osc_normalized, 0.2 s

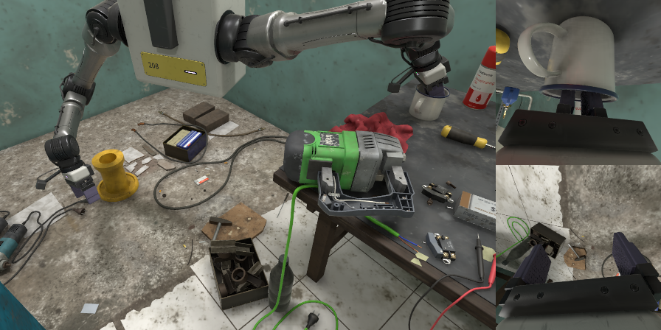R 323 -255 394, 15 31 -94, -26 -91 -34, 94. L -171 699 719, -21 49 -85, -92 -40 0, 13. Base. Camera 803 533 1153, -70 -30 -64, -39 92 0

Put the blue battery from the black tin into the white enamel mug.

[0.000, 0.000, 0.000, 0.000, 0.000, 0.000, -1.00, -0.003, 0.003, -0.040, 0.000, 0.000, 0.000, 0.81, 0.000, 0.000, 0.000]
